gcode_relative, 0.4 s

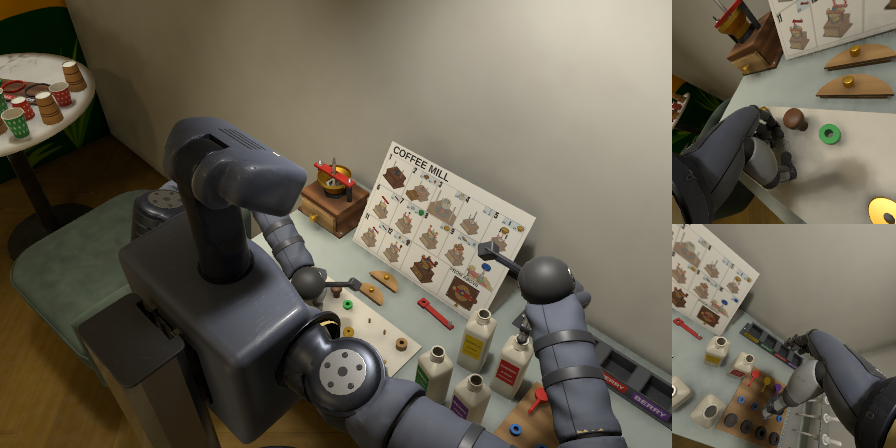R 440 -329 1140, 0 0 -100, 100 0 0, 96, tips 15 -12 123, 21 106 124, 4 106 125, -13 107 122, -28 104 102. L 376 168 805, 1 0 -100, -72 -69 -1, 13, tips 17 -27 106, 18 -67 108, 6 -43 74, -10 -40 66, -21 -39 59. Base. Camera -221 -497 1939, 51 51 -70, 70 -71 -1

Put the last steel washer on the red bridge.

T2 G91 G1 X0.0 Y0.2 Z-2.7 A0.0 B0.0 C0.0 S9.3
T2 M100 (thumb) 0.2 -4.7 -0.7
T2 M100 (index) 0.1 4.2 -0.7
